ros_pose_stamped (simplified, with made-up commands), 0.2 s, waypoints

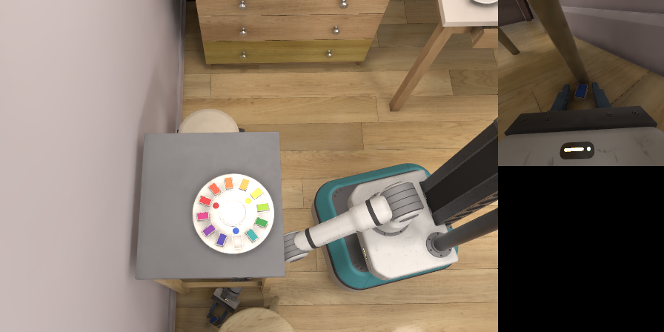R 769 191 18, 67 62 -39, 68 -74 -1, 42. Base. Camera 631 260 2072, -7 -32 -95, -97 24 0
pose: {position: {x: 0.7694, y: 0.1905, z: 0.0180}, orientation: {x: -0.779, y: -0.302, z: -0.512, w: 0.202}}
gripper: {position: 0.0419}
base: {forward: 0.0000, left: 0.0000, turn_left: 0.000}

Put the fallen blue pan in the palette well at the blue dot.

pose: {position: {x: 0.7692, y: 0.1899, z: 0.0186}, orientation: {x: -0.779, y: -0.300, z: -0.513, w: 0.200}}
gripper: {position: 0.0336}
base: {forward: -0.0001, left: 0.0000, turn_left: 0.000}
